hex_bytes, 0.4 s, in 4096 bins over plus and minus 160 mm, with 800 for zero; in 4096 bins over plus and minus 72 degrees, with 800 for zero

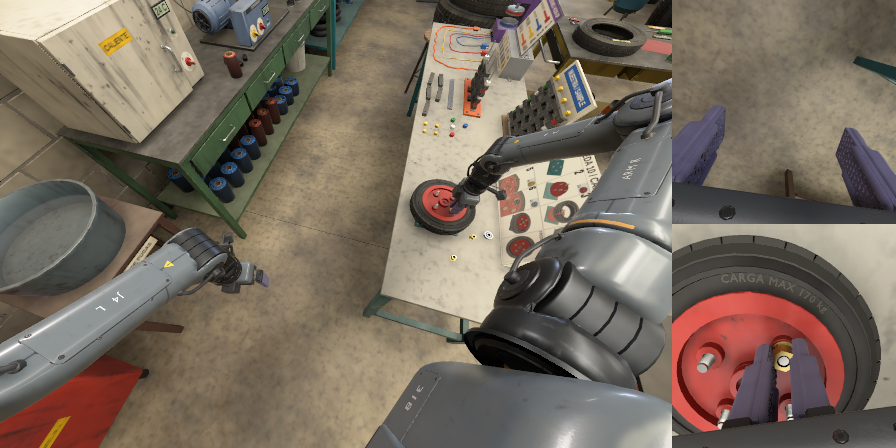R 452 723 456, 0 100 0, -21 0 -98, 16. L -257 658 160, 3 100 3, 100 -3 2, 94. Base. Camera 818, 0 88 47, 100 0 0

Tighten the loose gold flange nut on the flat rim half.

7FC7FC8038077FFD8FFFE800800800800800800000800800800
